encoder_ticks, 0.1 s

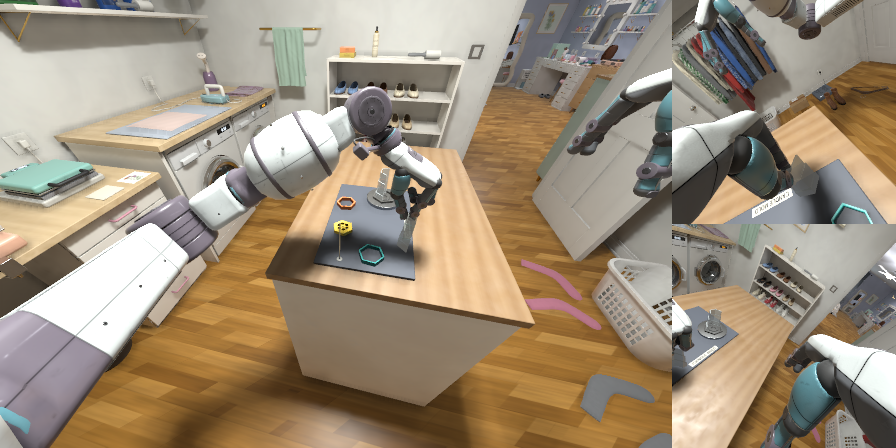R joints 94 65 -27 119 -109 102 -142, 647 -377 305, 0 0 -100, 100 0 0, 119, tips 21 -14 152, 30 130 154, 6 130 155. L joints 99 24 -56 99 90 -79 -25, 685 -98 133, -1 -6 -100, 3 100 -6, 0, tips 21 -44 153, 26 -62 154, 9 -54 90. Torso joints 374. Camera 238 13 471, 74 12 -66, 16 -99 0
3121,2792,1746,3403,809,3205,434,119,21,-14,152,30,130,154,6,130,155,3179,2321,1409,3169,3072,1146,1764,0,21,-44,153,26,-62,154,9,-54,90,374

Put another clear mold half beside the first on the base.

3121,2791,1746,3403,808,3205,434,119,21,-14,152,30,130,154,6,130,155,3192,2329,1406,3192,2997,1174,1908,0,23,-61,148,27,-52,150,9,-54,86,374
